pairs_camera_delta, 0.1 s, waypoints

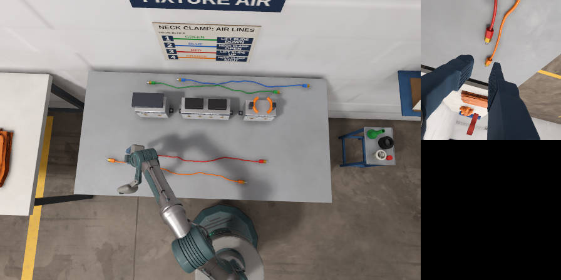R -375 91 1178, -52 8 85, -6 99 -13, 28. Base. Camera 1310, 0 -17 -99

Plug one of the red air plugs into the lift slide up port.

position x=+0 y=+8 z=+45 rotation rx=+0.2 ry=+0.2 rz=+0.1
